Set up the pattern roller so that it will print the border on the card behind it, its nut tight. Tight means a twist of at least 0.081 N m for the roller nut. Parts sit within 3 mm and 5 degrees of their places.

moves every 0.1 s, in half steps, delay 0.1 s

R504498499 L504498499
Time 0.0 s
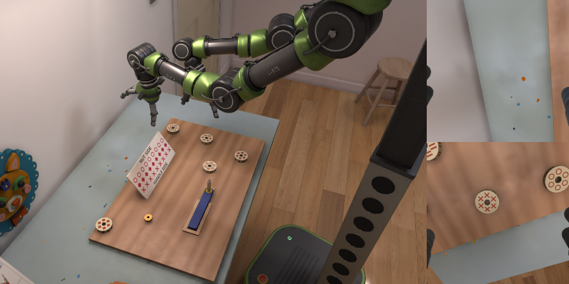C543 R496722538500600500419500558126t500425646i512574647m488574647e564641533 L440715525461588528571548449126t500575645i512426647m488426647e520652468

R500494510501500504500
R492488527502500511500
R480480552504500517500
R472472572507498524500 Lt500499500i500501500m500501500
R468464589509498528500 L513496501502496499500t500491500i500509500m500509500
R469460596510498529500 L529496504505492497500t500488500i500512500m500512500
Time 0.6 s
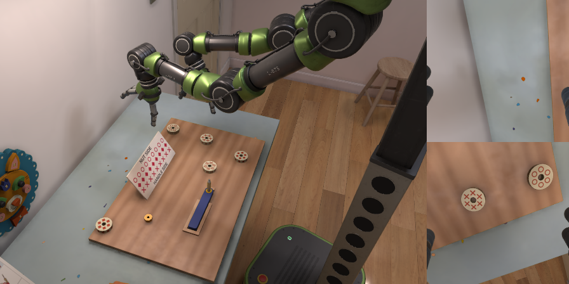C543 R491718547490599502419490558126t500425646i512574647m488574647e566643537 L441715525461588528572548449126t500574646i512427647m488427647e521652467

R474456600512498528500 L557496510510484493500t500489500i500511500m500511500
R478454599515496529500 L584498513515476490500t500489500i500511500m500511500
R484452601516496528500 L604496519517468486500t500489500i500511500m500511500
R486448601516498528500 L617496520518464480500t500489500i500511500m500511500
R491444600518498527500 L621496522516462477500t500489500i500511500m500511500
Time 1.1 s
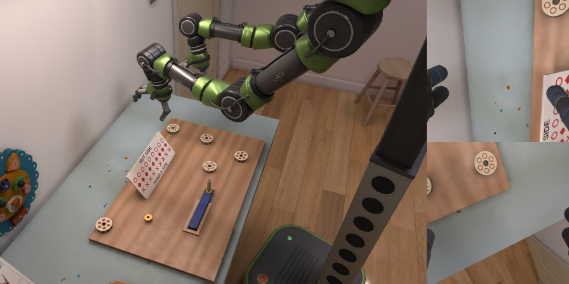C543 R485709568470595511422469554126t500425646i512574647m488574647e571646544 L455714527462588530581547465093t500556646i512446647m488446647e532661463

R496444602518498524500 L621496522515462475500t500489500i500511500m500511500
R502442600520498523500 L619496523511464473500t500497500i500502500m500502500
R505440600520498523500 L617496522507464471500t500485498i500511499m500511499
R511438599522498521500 L613496520504464471500t500499500i500501500m500501500
R518436599522498521500 L610496520501464470500t500486498i500512499m500512499
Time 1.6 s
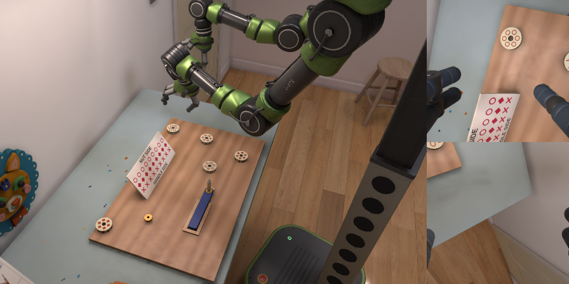C543 R484697590453586522428448547126t500425646i512574647m488574647e576648550 L480714532471592528595532493065t500540645i512458647m488458647e543668458

R521440587521498517500 L607496519497464471500t500503500i500499500m500499500
R520448573519498514500 L600496519494466470500i500499500m500499500
R514462549514498510500 L589496517494470473500
L569498513494476477500
R504492507 L545498506496484483500
